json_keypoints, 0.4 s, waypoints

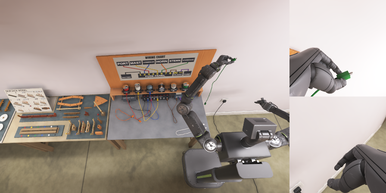R 539 -474 96, 49 32 -81, 37 -92 -14, 12, tips 13 22 105, 13 57 106, 5 36 62, -9 33 56, -18 33 50. L 502 75 781, 0 -98 -17, -100 0 0, 3, tips 13 -29 104, 13 -51 105, 6 -38 52, -9 -37 47, -18 -35 43. Base. Camera -166 593 1538, 50 5 -87, -2 -100 -6
{"right": {"points": [480.8, -512.8, 193.7, 533.4, -459.6, 98.6, 545.2, -488.7, 94.1], "thumb": [12.8, 22.2, 104.8], "index": [12.8, 56.6, 105.7], "middle": [5.1, 36.2, 62.1], "ring": [-8.6, 33.4, 55.7], "little": [-18.2, 32.5, 49.9]}, "left": {"points": [502.6, 192.9, 802.0, 491.0, 74.8, 781.0, 513.5, 74.8, 781.0], "thumb": [13.2, -29.4, 104.2], "index": [13.0, -51.3, 105.1], "middle": [5.6, -37.9, 52.5], "ring": [-8.5, -36.5, 46.9], "little": [-18.2, -35.0, 42.7]}, "base": [0.0, 0.0, 0.000]}

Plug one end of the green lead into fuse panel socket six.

{"right": {"points": [480.7, -512.8, 193.8, 533.3, -459.6, 98.6, 545.2, -488.8, 94.2], "thumb": [13.0, 22.2, 104.9], "index": [12.7, 56.3, 105.7], "middle": [5.1, 36.3, 61.8], "ring": [-8.7, 33.4, 55.7], "little": [-18.0, 32.4, 49.8]}, "left": {"points": [502.5, 192.9, 802.1, 492.1, 74.8, 781.1, 512.3, 74.7, 781.1], "thumb": [14.1, -39.2, 100.9], "index": [13.8, -41.6, 102.0], "ring": [-8.6, -36.6, 46.6], "little": [-17.9, -35.2, 43.4]}, "base": [0.0, 0.1, 0.000]}
